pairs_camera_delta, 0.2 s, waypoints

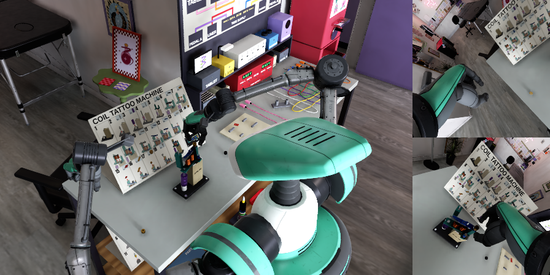R -40 9 1305, -2 77 64, -86 -34 38, 16, tips 15 25 125, 15 69 125, 6 44 74, -10 41 66, -21 39 60. L -309 126 1016, 0 77 64, 61 51 -61, 10, tips 15 -30 124, 15 -66 126, 7 -44 74, -10 -40 66, -21 -39 60. Base. Camera 1950, 0 -76 -65

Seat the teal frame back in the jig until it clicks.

R: position x=+0 y=+1 z=+1 rotation rx=+0.0 ry=-0.4 rz=-0.3 grip=+1 thumb thumb_x=+0 thumb_y=+0 thumb_z=+0 index index_x=+0 index_y=+0 index_z=+0 middle middle_x=+0 middle_y=+0 middle_z=+0 ring ring_x=+0 ring_y=+0 ring_z=+0 little little_x=+1 little_y=+0 little_z=-1 | L: grip=+1 thumb thumb_x=+0 thumb_y=+0 thumb_z=+0 index index_x=+1 index_y=+0 index_z=+0 middle middle_x=+0 middle_y=+0 middle_z=+0 ring ring_x=+0 ring_y=+0 ring_z=+0 little little_x=+0 little_y=+0 little_z=+0 | base forward=+0 left=+0 turn_left=+0.0
